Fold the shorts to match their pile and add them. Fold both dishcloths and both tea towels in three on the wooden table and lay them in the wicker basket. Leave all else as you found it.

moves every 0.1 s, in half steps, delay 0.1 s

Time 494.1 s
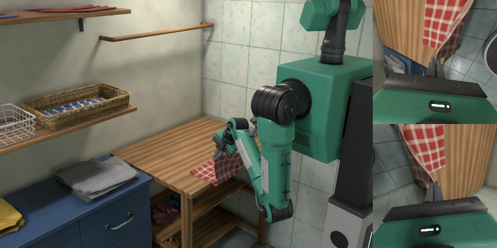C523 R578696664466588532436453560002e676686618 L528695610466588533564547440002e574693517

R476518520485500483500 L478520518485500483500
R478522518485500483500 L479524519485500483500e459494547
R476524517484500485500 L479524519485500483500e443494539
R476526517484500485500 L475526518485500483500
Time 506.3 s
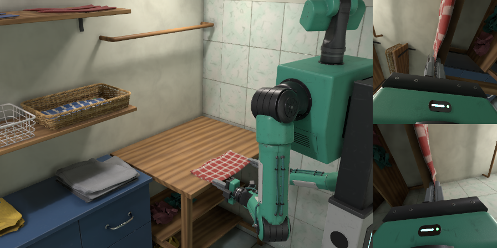C523 R578727663427496569502400497003e666691555 L529726611427496568498600503004e567693488

R501500498
L501502498498500499500
hold
hold
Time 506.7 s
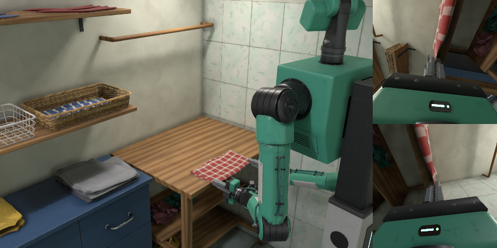C523 R578727662427496569502400497003e666691555 L529726611427496568498600503004e567693488

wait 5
R501490498498500499500 L501494498
R501482498 L501486498497502497500
R500474500498500499500 L501476498
R498470499498500499500 L498472499497500500500
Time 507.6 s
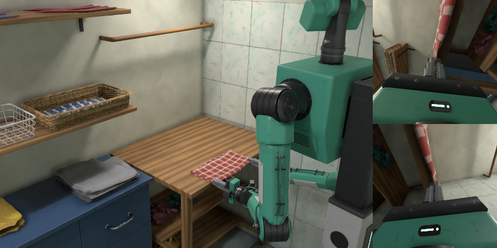C523 R578725663427498569502400498003e668691555 L529725611428498569499600501004e568693486

R496466502497500497500 L496468502496500499500
R493462505497500497500 L493462505497500497500
R491456508497500497500 L490456510498500496500
R488452511498500496500 L487452513498500496500
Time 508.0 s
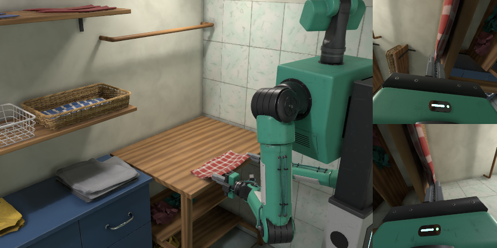C523 R577717664427501569500400501003e673691557 L527717612428501569500600499004e571692485

R488450511498500496500 L490450510497500497500
R492448507 L493450505497500497500
R497448500498498499500 L497450503
R501450498 L500448500
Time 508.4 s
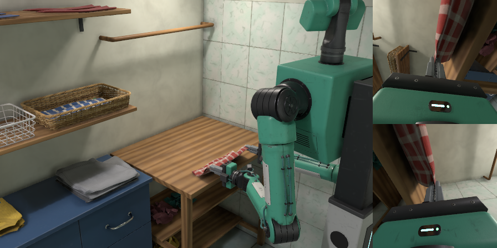C523 R574706666428504569497400502003e679691563 L525707614428505569503600497004e576692485

R501450498498500499500 L503448497498500499500
R503448497 L504450495
R505446494498500499500 L505448494498500499500
R506448492 L506448492e533494501
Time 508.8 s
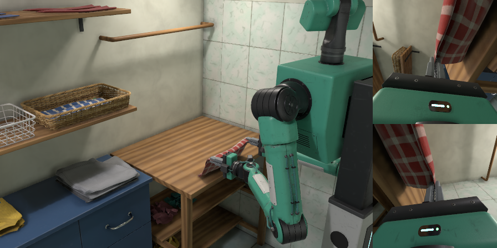C523 R575695665427505569496400504003e687691570 L526696614428506569504600496004e581691485

R508446491498500499500 L510446490498500499500e533494501
R509448492 L510448490
R505468494 L506468492
R503488497
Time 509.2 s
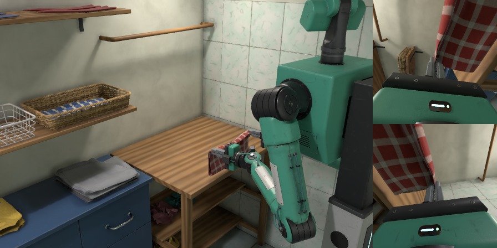C523 R576684664427507568495400505003e692690575 L527685613428507569505600494004e586690485

hold
hold
R500498497498500499500
R500496497 L501494498
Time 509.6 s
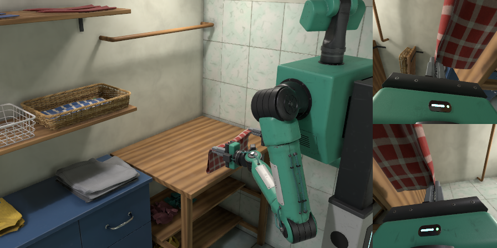C523 R576684664427507569495400505003e693689575 L527685613428507569505600494004e586690485

R501486498e500488500 L501486498e503488503
R501474498e498474496 L500476497e502474501
R500464497e500462497 L500466497e500462500
R500456497e500458500 L500456497e500458500
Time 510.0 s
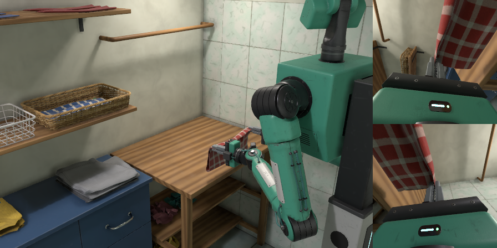C523 R576680664427508568495400506003e693685575 L527681613428507569505600495004e587685485

R500448497e503458505 L500448497e502458501
R501448498e502458507 L500450497e502460501
R501452498e502460504 L501452498e502460501
R500458497e500460500 L501458498e500460500
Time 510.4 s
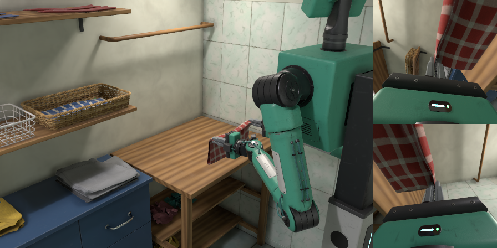C523 R576670664427508568495400506003e693675576 L527670613428507569505600494004e587676485

R500460497e500460500 L501460498e500460500
R500458497e500460500 L501458496e500460500
R501460498e501460498 L501460496e500460500
R503460497e501460498 L500460497e500460500
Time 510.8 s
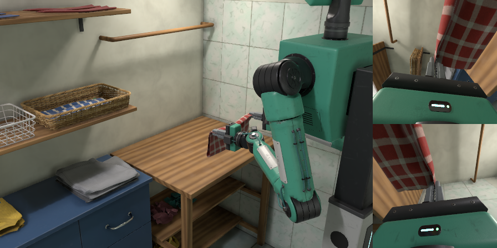C523 R576661664427508568495400506003e693667576 L527661613428507569505600494004e587667485

R501458496e500460500 L500458497e499460502
R500458497e500460500 L501460498e499460502
R501458498e500460500 L501458498e500460500
R501458498e500460500 L500458497e500460500
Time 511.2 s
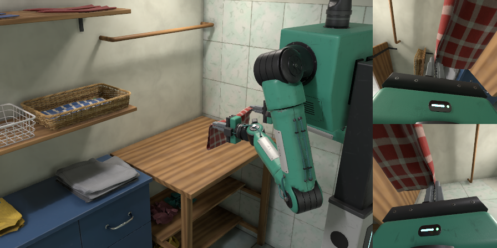C523 R576652664427508568495400506003e693658576 L527652613428507569505600494004e587658485

R500458497e500460500 L501458496e500460500
R500460497e500460500 L501460496e500460500
R501460496e500460497 L501460498e500460500
R501460496e500460497 L501460498e499460502
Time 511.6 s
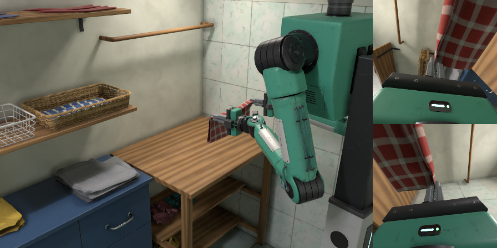C523 R576643664427508568495400505003e693649576 L527643613428507569505600494004e587649485

R501464498e498460496 L500464497e498460499
R501474498e498464493 L501476496e498464499
R500486497e497480495 L501488496e498480499
Le500496500
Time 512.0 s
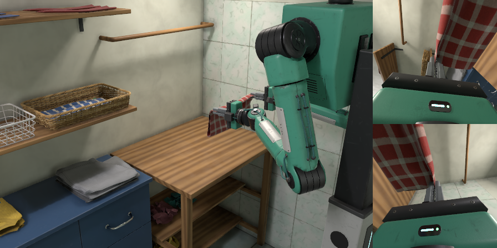C523 R576637664427508568495400506003e692642575 L528637613428507569505600494004e586642485

hold
L501496498
hold
hold
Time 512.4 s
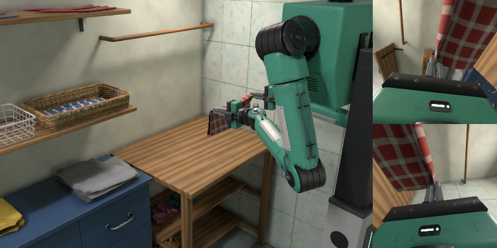C523 R576637664427508568495400506003e692642575 L527637613428507569505600494004e587642485

hold
hold
B500501500
B501505500
B502512500
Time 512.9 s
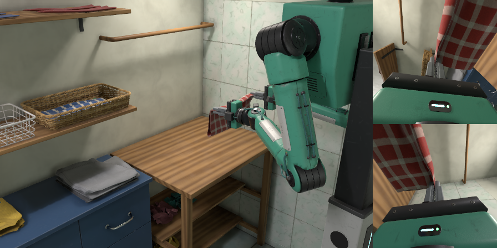C523 R576637664427508568495400506003e692642575 L527637612428507569504600494004e586642484

B504520500
R495496493501500498500 L493498492500500497500 B505528500
B506535499
B508541499
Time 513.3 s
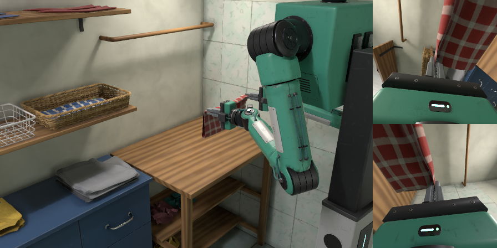C523 R566637658427508568494400505003e681642569 L517637607428508569506600494004e576642479

B509547499
B510552499
B510557499
B511561500
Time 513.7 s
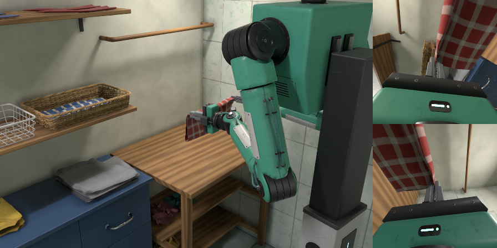C523 R546637648428508569495400505003e661642559 L497637597428508569505600494004e555642468

B512564499
B513566499
B513569499
B513569499
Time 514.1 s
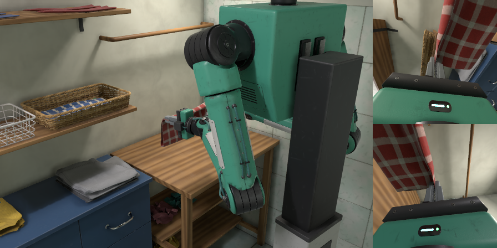C523 R519637634428508569494400505003e635642545 L470637583428508569506600494004e529642455

B513569499
B512568499
L501498498 B512566499
B512564499
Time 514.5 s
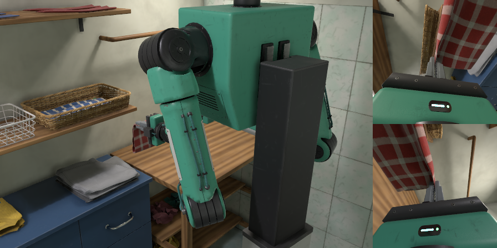C523 R492637620428508569494400505003e608642531 L443637569429508570506600494004e501642441

B511560499
B510556499
B510551499
R504498498 B509545499
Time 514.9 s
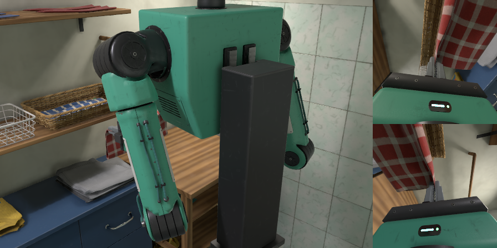C523 R470637609428508569494400505003e585642519 L420637558429508570506600494004e478642430

B507539500
B506533500
B505526499
B504518499
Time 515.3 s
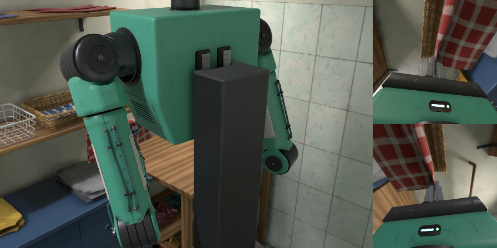C523 R456637602429508569494400505003e572642512 L407637551429508570506600494004e465642423

B502511500
hold
hold
hold
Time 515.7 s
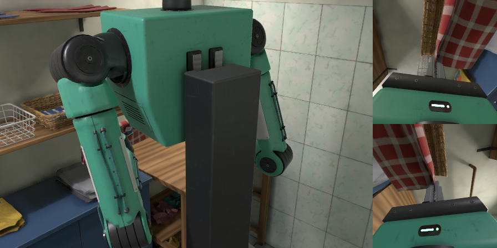C523 R454637601428508569494400505003e569642510 L404637550429508570506600494004e462642422

hold
hold
hold
hold
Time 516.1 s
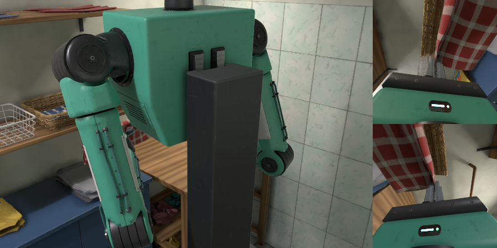C523 R454637601428508569494400505003e569642511 L405637550429508570506600494004e462642422

hold
hold
hold
hold
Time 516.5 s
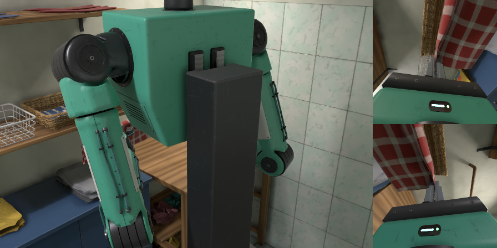C523 R455637601428508569494400505003e569642511 L405637550429508570505600494004e462642422

hold
hold
hold
hold
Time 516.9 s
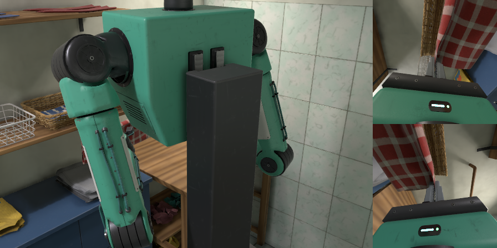C523 R454637601428508569494400505003e569642511 L405637550429508570506600494004e462642422

hold
hold
hold
hold
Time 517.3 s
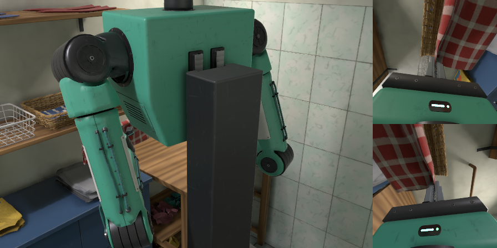C523 R454637601428508569494400505003e569642511 L405637550429508570505600494004e462642422

hold
R495460496498500499500 L497460495498500499500
R490420497497500497500 L492420494
R488410498498498496500 L488410498498498496500
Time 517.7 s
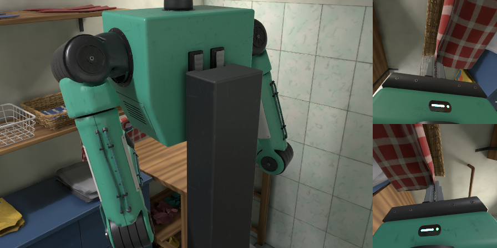C523 R453628601429509570494400507003e571642517 L404628550429509570506600493004e463642423

R486416501498498496500 L486416501
R482422503 L485418503498498499500
R481426505497498497500 L482424503497498497500
R479430506497498497500 L481430505
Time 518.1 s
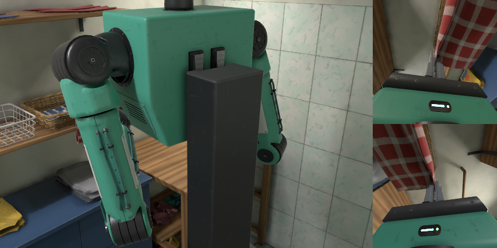C523 R449611602428512568491401508003e568641534 L400611551428512568509599491004e460645432

R480434512497500497500 L482436509498500496500
R479438516497500497500e451496561 L482438513498500496500
R478440518497500495500e447494563 L478440518498500496500
R472440521497500495500 L472442521495500496500
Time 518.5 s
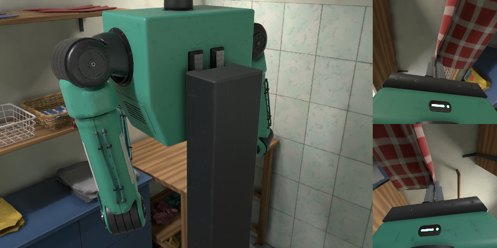C523 R445598606429516568488401511003e558640548 L396597555429515568511599490004e454646446

R467444525495500496500 L469444526495500496500
R465450531495500496500 L465448531497500495500e445492584
R465456531497500495500 L462456531497500495500e420490574
R463466529498498496500 L462468531495500496500e428488563
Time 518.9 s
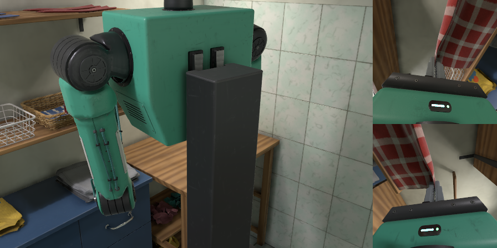C523 R437587614429521568485402514003e544636562 L388587562429520568515598486004e442644464

R462476528497500497500 L462478528498500496500e453486555
R463486529495500496500 L463488529498500496500
R465494531497500495500 L465496531495500496500
R462500534498500496500 L462498534495500496500
